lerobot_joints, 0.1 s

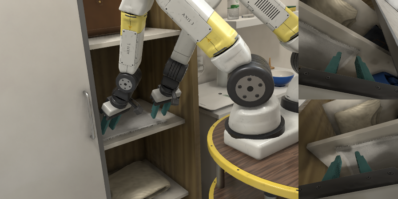R joints -58 45 -12 116 -84 24 130, 537 181 869, 57 -2 -82, 4 100 0, 40. L joints 43 28 11 130 8 -16 -28, 544 414 869, 54 18 -82, -31 95 0, 40. Camera -486 808 1340, 82 -47 -32, -52 -85 -8
{"right_j1.pos": -57.6, "right_j2.pos": 45.5, "right_j3.pos": -12.4, "right_j4.pos": 116.1, "right_j5.pos": -84.1, "right_j6.pos": 23.7, "right_j7.pos": 129.7, "right_grip.pos": 36, "left_j1.pos": 43.0, "left_j2.pos": 27.7, "left_j3.pos": 11.4, "left_j4.pos": 130.0, "left_j5.pos": 7.8, "left_j6.pos": -15.8, "left_j7.pos": -27.6, "left_grip.pos": 37}

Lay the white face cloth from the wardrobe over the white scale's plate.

{"right_j1.pos": -56.9, "right_j2.pos": 47.8, "right_j3.pos": -13.1, "right_j4.pos": 114.5, "right_j5.pos": -85.9, "right_j6.pos": 22.6, "right_j7.pos": 131.1, "right_grip.pos": 36, "left_j1.pos": 41.7, "left_j2.pos": 30.4, "left_j3.pos": 10.7, "left_j4.pos": 128.3, "left_j5.pos": 8.4, "left_j6.pos": -16.8, "left_j7.pos": -27.8, "left_grip.pos": 37}
